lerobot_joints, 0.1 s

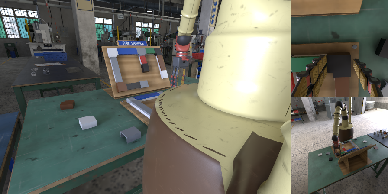R joints 52 35 33 72 1 39 -38, 429 -509 51, 0 1 -100, -26 -97 -1, 62. Torso joints 287. Base. Camera 9 291 307, 61 -71 -36, -75 -66 2
{"j1.pos": 52.1, "j2.pos": 35.1, "j3.pos": 33.4, "j4.pos": 72.3, "j5.pos": 0.5, "j6.pos": 39.4, "j7.pos": -37.6, "grip.pos": 47, "t1.pos": 286.6, "forward.pos": 0.0, "left.pos": 0.0, "turn_left.pos": 0.0}

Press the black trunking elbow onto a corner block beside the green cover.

{"j1.pos": 51.9, "j2.pos": 34.3, "j3.pos": 33.6, "j4.pos": 73.0, "j5.pos": 0.2, "j6.pos": 38.9, "j7.pos": -37.1, "grip.pos": 53, "t1.pos": 286.6, "forward.pos": 0.1, "left.pos": 0.1, "turn_left.pos": 0.0}
